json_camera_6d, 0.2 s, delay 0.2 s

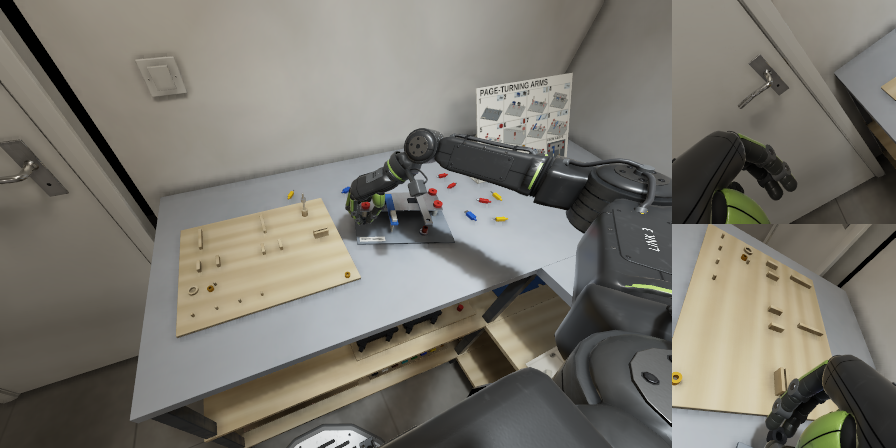R 69 -14 669, 0 69 72, -99 -8 8, 7, tips 14 35 124, 24 55 125, 6 58 125, -10 42 56, -22 41 51. L -541 68 256, 0 69 72, 40 66 -64, 33, tips 15 -23 124, 24 -70 125, 6 -71 125, -10 -40 66, -21 -39 60. Base. Head -23 46. Camera 573, 0 -70 -72
{"right": {"position": [0.069, -0.014, 0.669], "rotation": [-0.110, 0.715, -0.690, -0.994, -0.078, 0.077], "gripper": 0.007, "thumb": [0.014, 0.035, 0.124], "index": [0.024, 0.055, 0.125], "middle": [0.006, 0.058, 0.125], "ring": [-0.010, 0.042, 0.056], "little": [-0.022, 0.041, 0.051]}, "left": {"position": [-0.541, 0.068, 0.256], "rotation": [0.917, -0.290, 0.274, 0.399, 0.660, -0.637], "gripper": 0.033, "thumb": [0.015, -0.023, 0.124], "index": [0.024, -0.070, 0.125], "middle": [0.006, -0.071, 0.125], "ring": [-0.010, -0.040, 0.066], "little": [-0.021, -0.039, 0.060]}, "base": [0.000, 0.000, 0.000], "head": [-0.400, 0.798]}

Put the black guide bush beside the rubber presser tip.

{"right": {"position": [0.162, -0.028, 0.683], "rotation": [-0.110, 0.715, -0.691, -0.994, -0.077, 0.078], "gripper": 0.000, "thumb": [0.015, 0.044, 0.121], "index": [0.023, 0.051, 0.123], "middle": [0.006, 0.053, 0.123], "ring": [-0.010, 0.041, 0.057], "little": [-0.021, 0.041, 0.051]}, "left": {"position": [-0.541, 0.068, 0.256], "rotation": [0.917, -0.290, 0.274, 0.399, 0.660, -0.637], "gripper": 0.033, "thumb": [0.015, -0.023, 0.124], "index": [0.024, -0.071, 0.126], "middle": [0.006, -0.071, 0.125], "ring": [-0.010, -0.040, 0.066], "little": [-0.021, -0.039, 0.060]}, "base": [0.000, 0.000, 0.000], "head": [-0.400, 0.798]}
